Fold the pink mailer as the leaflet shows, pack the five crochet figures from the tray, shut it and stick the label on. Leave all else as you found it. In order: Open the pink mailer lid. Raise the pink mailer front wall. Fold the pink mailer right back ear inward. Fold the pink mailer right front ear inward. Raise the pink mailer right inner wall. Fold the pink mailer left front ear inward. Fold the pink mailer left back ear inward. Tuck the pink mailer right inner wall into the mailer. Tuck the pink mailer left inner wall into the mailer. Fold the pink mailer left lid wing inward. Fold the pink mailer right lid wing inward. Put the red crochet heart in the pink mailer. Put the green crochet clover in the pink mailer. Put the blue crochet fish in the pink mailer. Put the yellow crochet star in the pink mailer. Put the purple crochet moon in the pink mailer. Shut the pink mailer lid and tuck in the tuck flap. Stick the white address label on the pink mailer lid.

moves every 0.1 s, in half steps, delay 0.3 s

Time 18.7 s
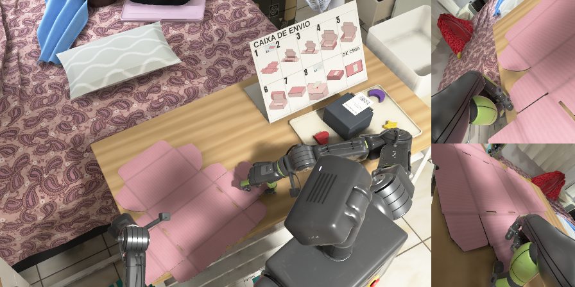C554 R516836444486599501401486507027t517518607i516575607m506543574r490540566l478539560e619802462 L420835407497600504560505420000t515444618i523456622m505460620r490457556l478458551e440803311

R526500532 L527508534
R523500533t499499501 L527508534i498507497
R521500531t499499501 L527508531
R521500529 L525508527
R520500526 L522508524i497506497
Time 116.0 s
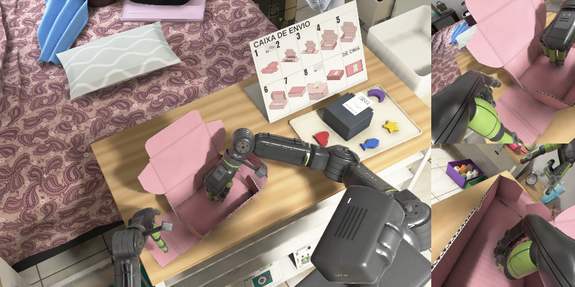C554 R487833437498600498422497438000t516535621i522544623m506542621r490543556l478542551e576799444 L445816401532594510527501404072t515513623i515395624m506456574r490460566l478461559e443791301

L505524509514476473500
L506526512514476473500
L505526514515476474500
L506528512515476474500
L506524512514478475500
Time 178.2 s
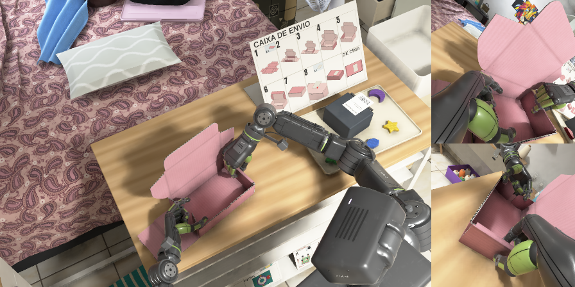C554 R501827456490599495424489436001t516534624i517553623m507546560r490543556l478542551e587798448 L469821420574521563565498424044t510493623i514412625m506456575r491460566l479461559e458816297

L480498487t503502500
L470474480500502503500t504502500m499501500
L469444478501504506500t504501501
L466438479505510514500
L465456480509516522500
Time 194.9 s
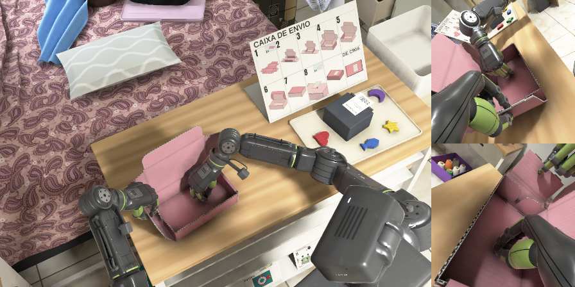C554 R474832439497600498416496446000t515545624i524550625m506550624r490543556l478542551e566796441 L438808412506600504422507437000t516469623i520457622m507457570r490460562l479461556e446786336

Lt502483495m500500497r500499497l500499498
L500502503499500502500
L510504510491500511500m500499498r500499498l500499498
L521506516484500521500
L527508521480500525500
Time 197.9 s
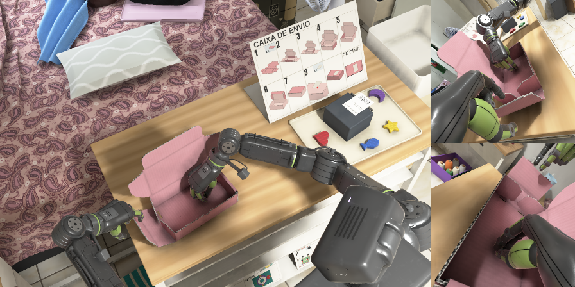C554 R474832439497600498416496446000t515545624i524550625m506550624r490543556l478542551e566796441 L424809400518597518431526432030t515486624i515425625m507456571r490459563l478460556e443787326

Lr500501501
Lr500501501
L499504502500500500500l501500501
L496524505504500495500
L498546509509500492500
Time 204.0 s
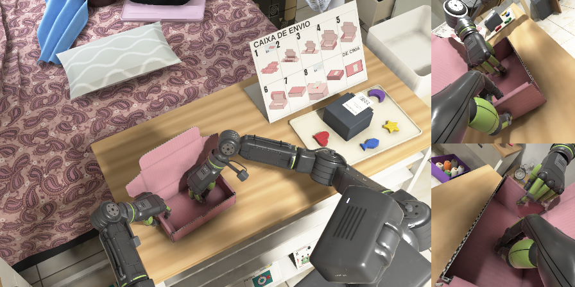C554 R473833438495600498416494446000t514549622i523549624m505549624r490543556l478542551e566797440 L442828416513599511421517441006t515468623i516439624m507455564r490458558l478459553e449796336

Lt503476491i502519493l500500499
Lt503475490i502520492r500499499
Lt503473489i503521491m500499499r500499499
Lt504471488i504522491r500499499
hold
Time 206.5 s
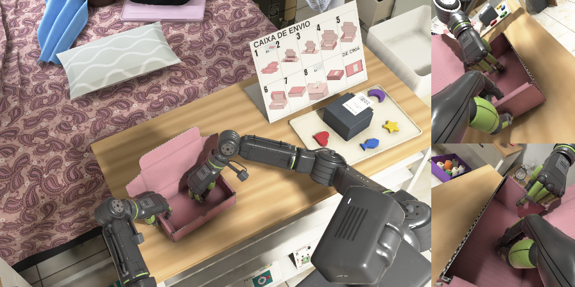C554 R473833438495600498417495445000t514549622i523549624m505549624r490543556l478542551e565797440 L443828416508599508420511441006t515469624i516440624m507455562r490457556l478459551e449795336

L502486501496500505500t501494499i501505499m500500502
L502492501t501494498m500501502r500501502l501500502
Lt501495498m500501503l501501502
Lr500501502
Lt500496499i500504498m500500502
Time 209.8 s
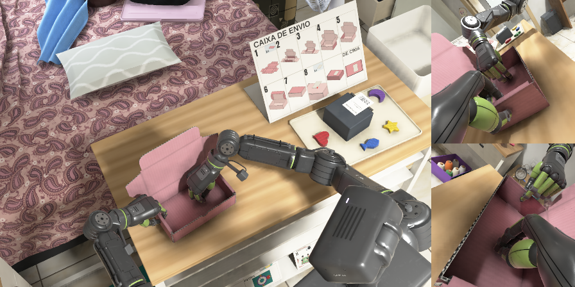C554 R473833438495600498417495445000t514549622i523548624m505549624r490543556l478542551e566797440 L442826415527594522425535444000t515464623i516445623m506455563r490457556l478458551e450798335

L508514506487500517500t503482494i500510496
L506522505491500511500t504483494
L505528504i500508497
L505534504t504484495
L505536504t502485495i501510496
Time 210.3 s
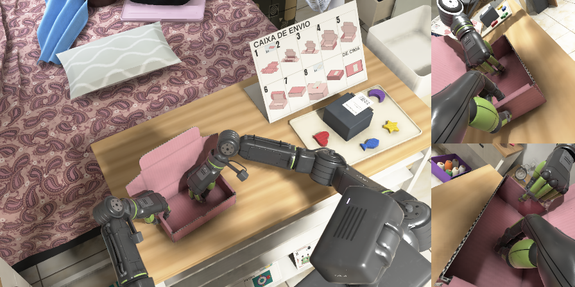C554 R473833438495600498417495445000t514549622i523548624m505549624r490543556l478542551e565797440 L442826415507599507421510440000t515465623i518446623m506455563r490457556l478458551e449794336

L505532504
hold
hold
hold
R510520503t505525486i497488495m500488493 L499522502t502483494i502510496
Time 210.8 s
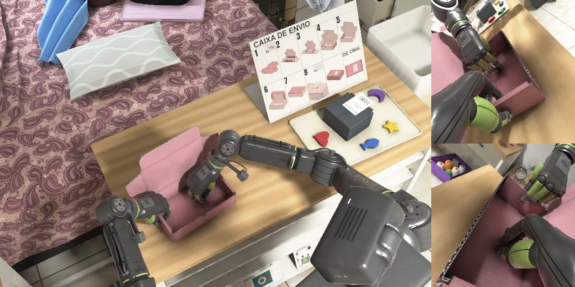C554 R473833438495600498417495445000t514549622i523549624m505549624r490543556l478542551e565797440 L442828415505600506420508440000t515465623i517446623m506455562r490457556l478458551e449794336

R510506503t504522488i498490495m500490494 L493514500t502482494
R508494503t504520490i498490496m500491495 L493506500i502511495
R508484503t504518491i498490495m500492495 L499500502t501483494
R525482507t503516492i497492496m500492496 L521500506
R545488510t503516493m501493496 L548500509
R560496514t503515493i498491496 L561500512
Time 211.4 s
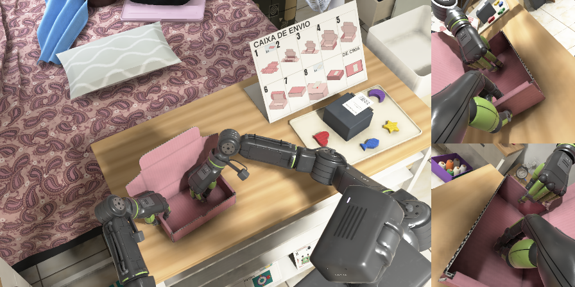C554 R475833438497600498417497445000t515550622i524550624m505549624r490543556l478542551e566796440 L442828416505600505420507440000t516464623i517446623m506454562r490457556l478458551e449794336

R562496515t502514493m500493496 L563500513
R559498515t502514493 L560500514
R555500514 L557500514
R555498514t502513494i497491497 L556500513
R555498514 L555500514
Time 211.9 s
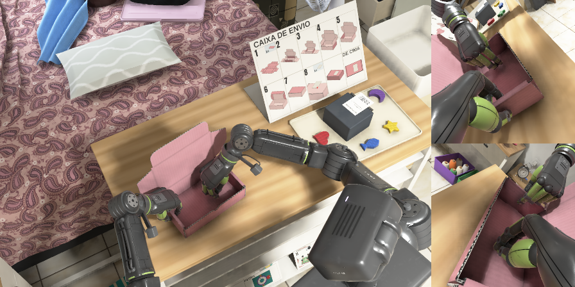C554 R485830441497600499417497445000t515550622i524551625m506550624r490543556l478542551e577798445 L452828419505600505420507440000t515464623i517445623m506455563r490457556l478458551e450797336

R550498513m500493497 L551500512
R543500510497500500500e537498508 L543500510
R525500507i497492496 L525500507
L510500500498500499500
L501500498
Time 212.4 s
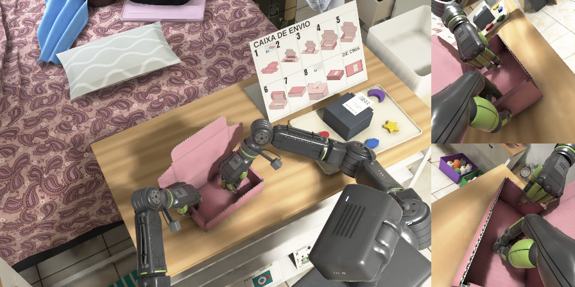C554 R500830445497600499417497445000t515550622i524551625m505550624r490543556l478542551e590800447 L466828423505600505420507440000t515464623i517445623m506455563r490457556l478458551e453801338

hold
hold
hold
L500496497t500492498i501507498
L500488497t500499500i500500501
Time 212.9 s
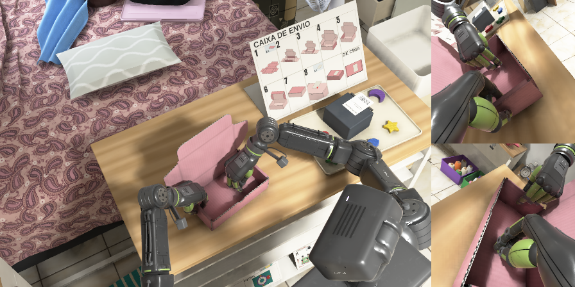C554 R503831446497600498417496445000t515549622i524552625m505550624r490543556l478542551e593800448 L470828424505600504420507440000t516464623i516445623m506455562r490457556l478458551e454801339

L501474498t500502500i500498500
L500458497t500504500i500496500
L493434487t500512500i499489500m500500502r500501502l500501501e482468497
L485418473500494500500t500525500i499473500m500501505r500501504l501503503
L480420464500482500500t500533501i499465501m500503506l500501504
L476432459500472500500t500535499i500467500m500501508r500501506l500501503
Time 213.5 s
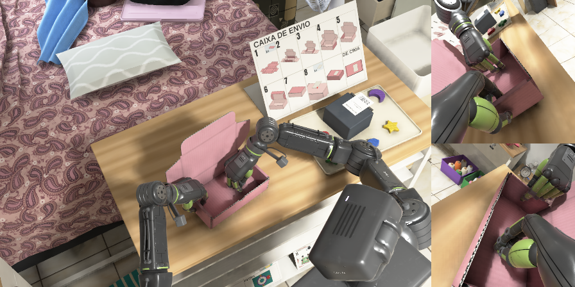C554 R503831446497600498417496445000t515549622i524552625m505550624r490543556l478542551e593800448 L470823424506600504420507440003t515466624i516442624m506455563r490457556l478458551e453799339

L475446460499464502500m500500506l501500505
L475454463497462500500i500489498m500499504r500501505
R501498498 L475458463498462499500t500504499m500500502r500500502l501500504
L475458463500464500500r500500502l500500502
L477458464500464500500
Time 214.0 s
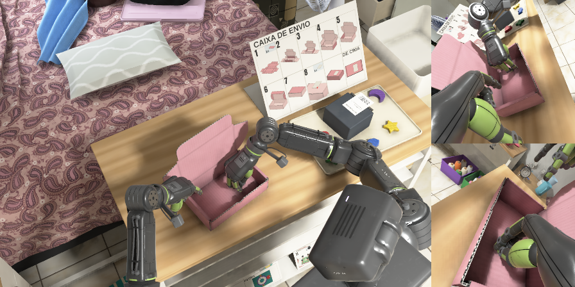C554 R503831446497600498417496445000t515549622i524552625m505550624r490543556l478542551e593800448 L463803414503600505436506423068t515510623i515398625m506457573r490459564l479461557e446792331

L477458464499462502500
L478458463497462500500
L480462467498466499500
L487476480500478500500
L496490492
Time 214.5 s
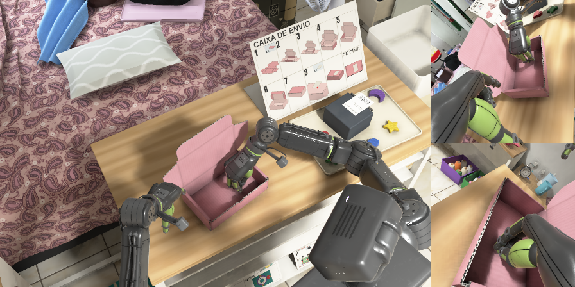C554 R503831446497600498417496445000t515549622i524552625m505550624r490543556l478542551e593800448 L456792404501600506467506406071t515512623i515395624m506457574r490460566l479461559e442788319

hold
L503498500
hold
hold
L504498498
hold
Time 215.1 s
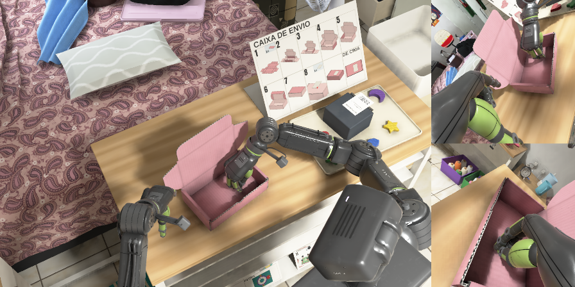C554 R502831446497600498417496445000t515549622i524552625m505550624r490543556l478542551e593800448 L453788401501600506480506402071t515512623i515395624m506457574r490460566l479461559e441785315

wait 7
R498498499 L500498503
R484498501501498498500 L487494523
R468500503502498497500 L472490549500502500500
R459504504504496495500 L464490560
R462506504504496495500 L464492560
R479510501 L469498557500502500500
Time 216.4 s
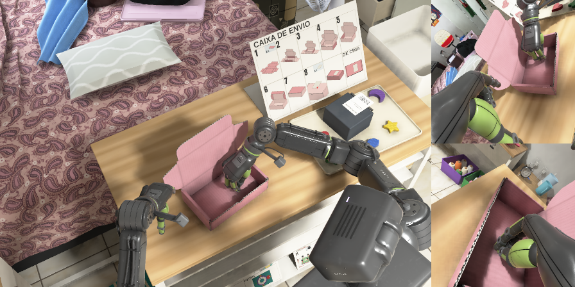C554 R500830446498600499417497444000t515549622i524552625m505550624r490543556l478542551e591800448 L452788404501600506480506402071t515512623i515395624m506457574r490460566l479461559e441785317

R493516500 L474506550
R501520498 L481520544
R503526500 L486536535
R503528502 L494556521
L504562508
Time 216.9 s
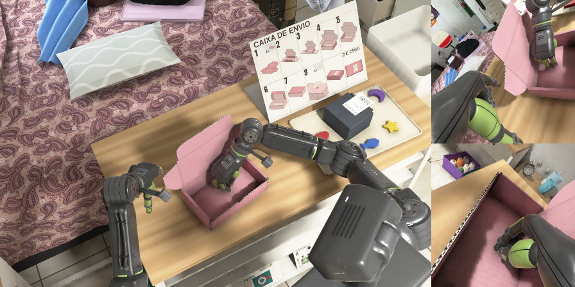C554 R493833447500600500418500443000t515549622i523550624m505550624r490543556l478542551e582798447 L443788418502600504478505403071t515512623i515395624m506457574r490460566l479461559e443781331

L504542501
hold
hold
L502500501
hold
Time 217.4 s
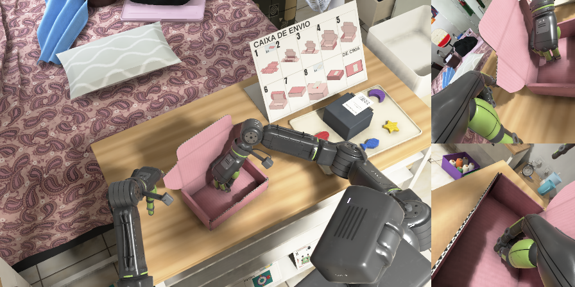C554 R493833447499600500418499443000t515549622i523549624m505549624r490543556l478542551e581798446 L442800423501600505478505403071t515512623i515395624m506457574r490460566l479461559e445787333

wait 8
L501500498
L515498481
L532498462
L543500457
L550502465500502500500
L554504486506506499500i501500500
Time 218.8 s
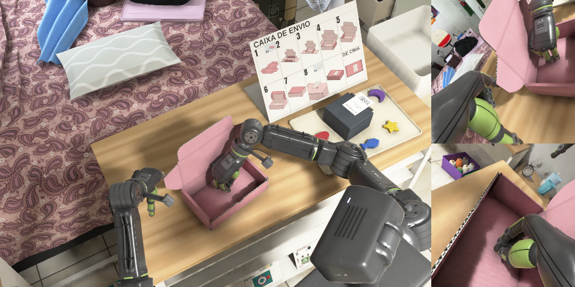C554 R493833447499600500418499443000t515549622i523549624m505549624r490543556l478542551e581798446 L443800421501600505478505403071t515512623i515394624m506457574r490460566l479461559e444788331

L554506506514512495500
L542504527520518493500i502499500
L527504544525520491500
L513504555522520491500i503495498
L502506562519518492500i503494498
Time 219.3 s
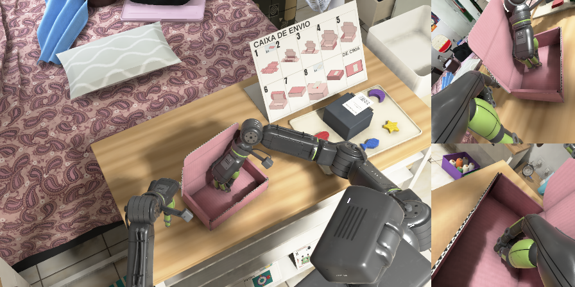C554 R493833447499600500418499443000t515549622i523549624m505549624r490543556l478542551e581798446 L456801415502599510474510404070t515512623i514397624m506457574r490460566l479461559e444793323

L493508565519516492500i503493497
L488512561516512492500i501493498
L485516552512510494500
L485514542510508497500i500498499
L490510525507504498500i499502500
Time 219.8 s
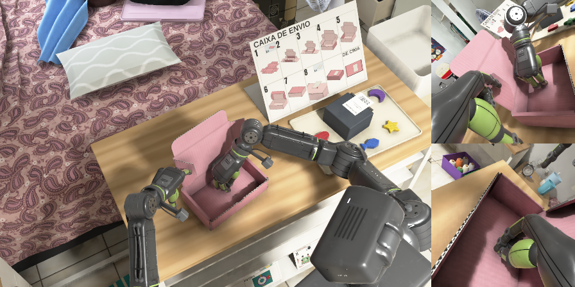C554 R493833447499600500418499443000t515549622i523549624m505549624r490543556l478542551e581798446 L459802427512596526462528412070t515512623i516398624m506457574r490460566l479461559e449798331

L497504508503500500500i499503501
L504498485496496502500i498504501
L509492469492494504500i498506502e484494468
L512490461491492505500i499507502
L514490463492492504500i499506502
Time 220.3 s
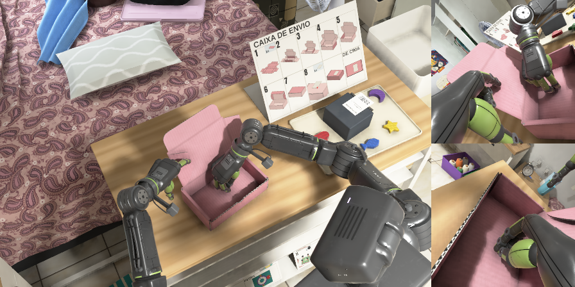C554 R493833447499600500418499443000t515549622i523549624m505549624r490543556l478542551e581798446 L457805437518592534456538418071t515512623i517394623m506457574r490460566l479461559e452799337

L514492463490494503500i499505501
L512490461489492504500
L506492462486490505500i500501500
L498492463486490505500
L490492467485488506500i501494499
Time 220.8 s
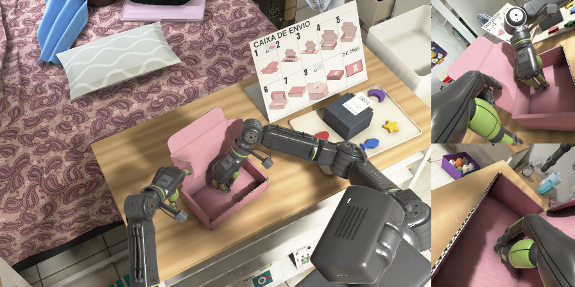C554 R493833447499600500418499443000t515549622i523549624m505549624r490543556l478542551e581798446 L460803427512595528461531413067t515512623i515404626m506457574r490460566l479461559e448798329

L485494471484488505500i500490498
L481496478485488503500i500491498
L478496486486490505500
L470494492486490505500
L466494494485490503500i500499500
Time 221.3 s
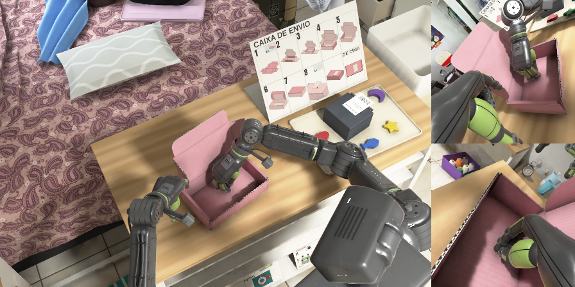C554 R493833447499600500418499443000t515549622i523549624m505549624r490543556l478542551e581798446 L459801417505598517469518407069t515512623i515400625m506457574r490460566l479461559e445794323

L477496497490492503500
L493498502
hold
hold
hold
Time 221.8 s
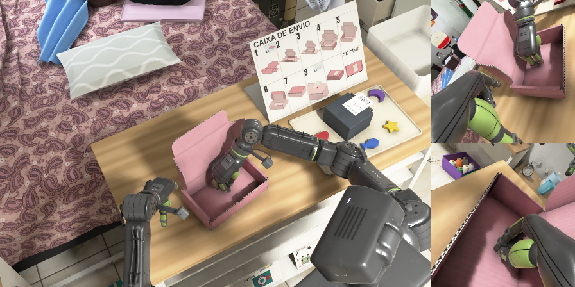C554 R493833447499600500418499443000t515549622i523549624m505549624r490543556l478542551e581798446 L452800414501600506478506403071t515512623i515395624m506457574r490460566l479461559e443789324

hold
L498500503
L496502505
hold
hold
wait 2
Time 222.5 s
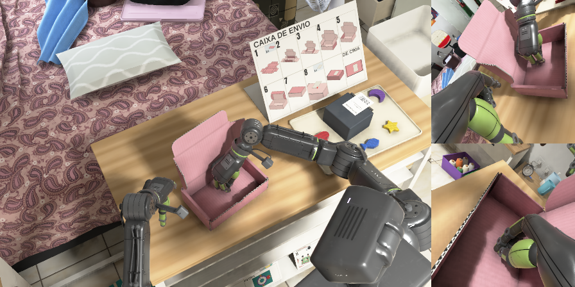C554 R493833447499600500418499443000t514549622i523549624m505549624r490543556l478542551e581798446 L451800414501600505478505403071t515512623i515396624m506457574r490460566l479461559e443789324

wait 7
R506484502501506498500t502512495i498495498m500495497 L518496496504500498500t500484501i500511501
R507442500501512498500t502502498i500501500m500500499r500499504l501499503 L533492490508498496500t500483501i500512501
R508404496500514500500t500490501i500505500m501507500r500498508l501497505 L541488486510496497500t500485501i500513501
R518394496500518500500t500485502i501507500m501509501r500499506l501498507 L543484483511496499500t500486500i500511500
R538408506500526500500 L544488489t500485500i500512500
R557428518500532500500i500504500r500500502l500500504 L544494499503498500500t500486500i500510500
R568442527500534500500r500500502l500500502e567478518 L544500506t500489500i500511500
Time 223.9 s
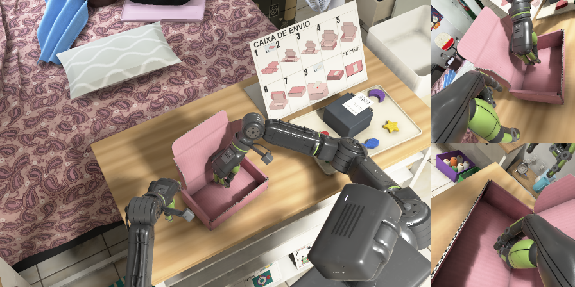C554 R494823447500600500414500448000t515549621i524553625m505551624r490541560l479540554e582795448 L456799413502599510479510403049t515496624i515408625m506457574r490460566l479461559e443791321

R570446531500536500500e571474517 L544500509t500492500i500512500
R571446532500536500500r500500502 L544500509497500500500t500492500i500513500
R572446535499534502500r500499501 L543502510t500491500i500513500
R569448548499526502500 L543502510494500501500t500490500i501512500
R565452560499520504500 L541504512494500501500t500494500i501507500
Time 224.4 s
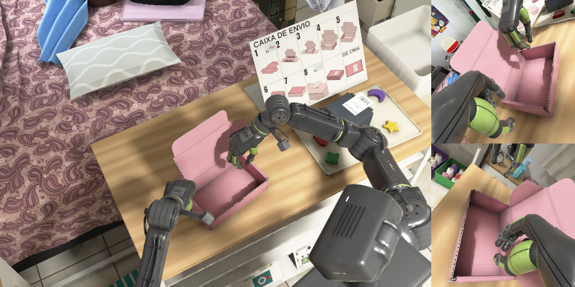C554 R508803452500600501403500475010t515535624i524560625m506559625r490541565l478539560e597787454 L468798413502599514481514403021t515478624i515426626m506457574r490460566l479461559e444793322

R560456569498516506500 L542504515496500502500i501504500
R554460567500512507500 L539504512496500502500t500498499i500504499
R534474541 L525500507t500491497i501510496m500500498r500500498l500500499
Lt500498499i500503499m500499500r499500500l500501500
Lt500494498i501506498m500500499r500500498l500500499
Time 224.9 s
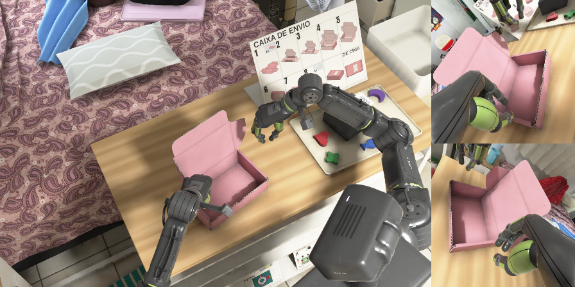C554 R525790466496600500400496499010t515535624i524560625m506559625r490540566l479539560e613782455 L479799416502600510481510402003t515467625i516441626m506457574r490460566l479461559e446793330

R498498496 Lt501490497i502509497m500500497r500500497l501500497
Lt501486495i502513494
Lt501489497i501510496m500500497r500500497
L501498496t500505502i499492502m500500502r500500502l500500502
L500496493r500500502
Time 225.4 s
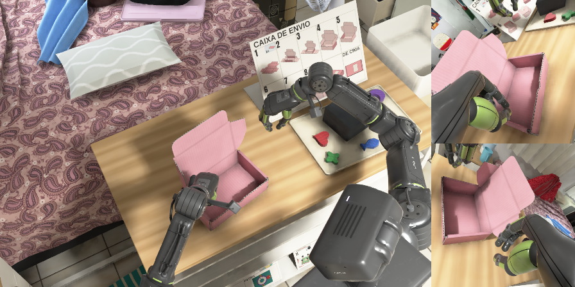C554 R530787472495600500400495501010t515535624i524560625m506559625r490540566l479539560e615780455 L482799418501600509481509402000t515460622i517449623m507457572r490460564l479461558e447793333

Ll500500503
Lm500500502r500500502
Lm500500502
R500498497500502500500
Rt500499501i500501501
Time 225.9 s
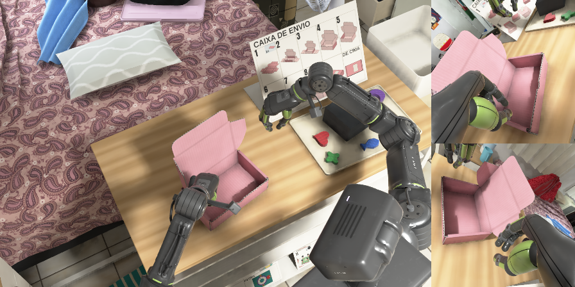C554 R530787472495600500400495501010t515535624i524560625m506559625r490540566l479539560e616780455 L482799417501600509481509402000t515463624i516443625m507457572r490460564l479461558e447793332

Rt500491502i500511503m499495495
Rt499476503i497526503m499484480
Rt500463500i495537500m499483462
Rt501463497i492534496m501491458
Rt501475496m501499473
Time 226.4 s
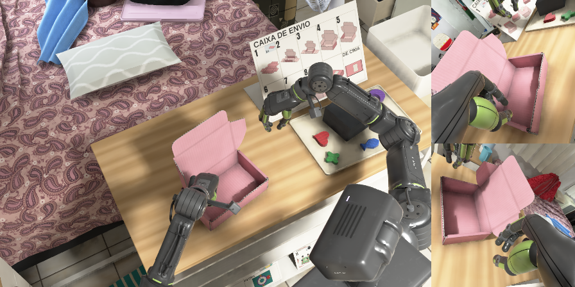C554 R530787472495600500400495502013t515532625i524563626m506558624r490540566l479539560e616780455 L482799417501600509481509402000t515464624i516441625m507457574r490460566l479461559e447793332

Ri496508497
Rm500501496
hold
Rm500501498
hold
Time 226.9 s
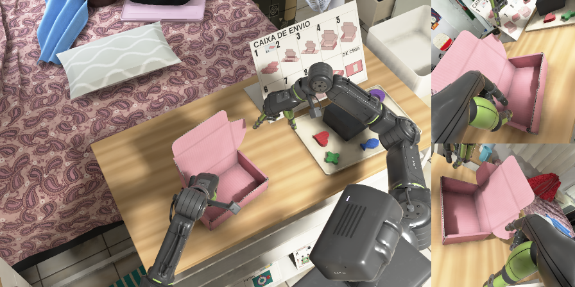C554 R530787472495600500400495502070t515489623i516605624m506542577r490540566l479539560e616780455 L482799417501600509481509402000t515464624i516441625m507457574r490460566l479461559e447793332

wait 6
R489496514500498500500 L525510530493504500500t500497500i500503500
R480496530 L551522562486508499500t500496500i500504500
R475496539500498500500 L561528578484510501500t500496500i500504500
R478496539 L558530575484512501500t500496500i501504500
R477498533501498498500 L548538562481514498500t500496500i501504500
R477502530 L535550550480516497500t500499499i500502499
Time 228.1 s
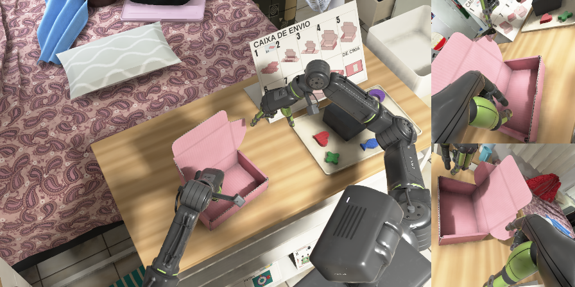C554 R527787475495600500400495501072t515488623i515605624m506544574r490540566l479539560e612780455 L487802423502600503478504402000t515462624i516444625m507457574r490460566l479461559e450792341

R478506529502498501500 L518562536479516494500t500492497i501509497m500500498r500500499l500500499
R478508529 L506568525480516493500t501484494i502516494m500500497r500500497l500500497
R480514523 L501566516483512492500t502480492i504520491m500500497l501500497
R485520516 L497560508486508495500m500500497r500500497
R491530505 L496554502491506495500m500500497r500500497l501499498
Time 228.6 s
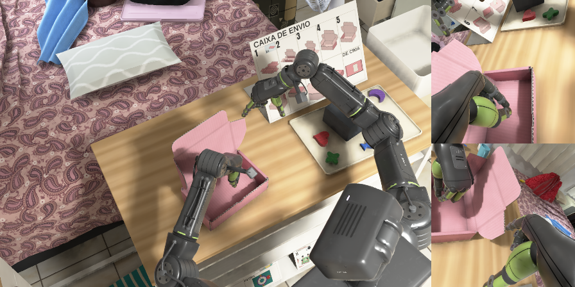C554 R521788485495600500400495499072t515488623i515605624m506544574r490540566l479539560e603778456 L498814439504599484465486407000t515459624i516447625m507456574r490460566l479461559e462791360

R497538498 L496550502492506497500m500500497l500500498
R499542492 L497540500495504496500m500500497r500500497l500500498
R499540492 L500532500m500500497r500500497l500500498
R499524494 L501524498500500500500m500500497l500499498
L498524496i503517492m500500497r500499498l500499498
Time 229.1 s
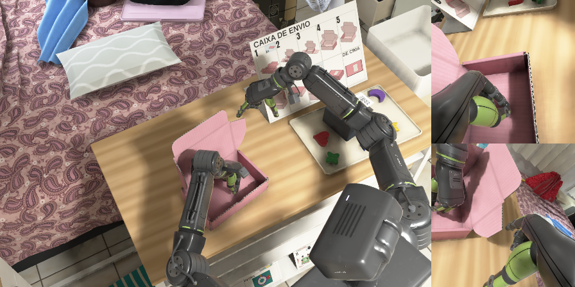C554 R518795489495600500400495499072t515488623i515605624m506544574r490540566l479539560e600780456 L498831441507595471456476413000t515458624i517449625m507456569r490460561l479460555e468795364

Lm500500497l500499498
Lm500499498r499499499
R498498499501498498500 L499522492r499499499l500499499
L499522492
R500498497500500500500 Lr500499499
